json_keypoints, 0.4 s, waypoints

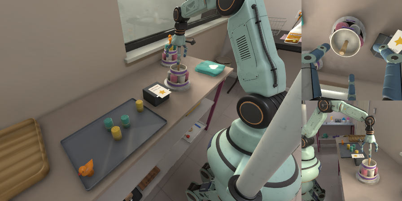R 523 -232 225, 7 -2 -100, 27 96 0, 118, tips 0 -67 147, 58 33 147, -58 33 147. Base. Camera 9 504 595, 56 -52 -64, -71 -71 -5
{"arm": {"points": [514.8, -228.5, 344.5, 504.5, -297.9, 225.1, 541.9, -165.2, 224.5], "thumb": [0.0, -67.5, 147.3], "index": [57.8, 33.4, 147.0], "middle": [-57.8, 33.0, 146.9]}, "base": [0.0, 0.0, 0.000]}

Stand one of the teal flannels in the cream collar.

{"arm": {"points": [514.7, -157.6, 357.1, 510.2, -210.3, 237.5, 537.2, -110.0, 237.4], "thumb": [0.0, -54.4, 146.9], "index": [41.2, 23.8, 146.9], "middle": [-39.9, 23.0, 146.7]}, "base": [0.0, -0.1, 0.000]}
